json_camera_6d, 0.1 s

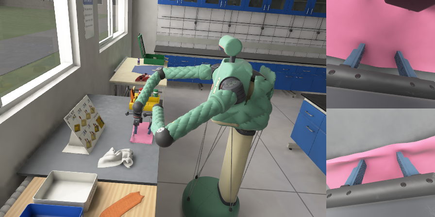R -224 177 1889, -13 90 41, -4 -42 91, 70. L -114 181 1896, -35 85 38, -3 -42 91, 69. Base. Camera 978, 8 -91 -42
{"right": {"position": [-0.224, 0.177, 1.889], "rotation": [-0.991, -0.102, -0.088, -0.038, -0.418, 0.908], "gripper": 0.070}, "left": {"position": [-0.114, 0.181, 1.896], "rotation": [-0.937, -0.305, -0.172, -0.030, -0.420, 0.907], "gripper": 0.069}, "base": [0.000, 0.000, 0.000]}

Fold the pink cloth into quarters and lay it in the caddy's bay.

{"right": {"position": [-0.225, 0.179, 1.891], "rotation": [-0.991, -0.105, -0.080, -0.029, -0.417, 0.908], "gripper": 0.060}, "left": {"position": [-0.115, 0.186, 1.897], "rotation": [-0.937, -0.304, -0.172, -0.030, -0.420, 0.907], "gripper": 0.059}, "base": [0.000, 0.000, 0.000]}
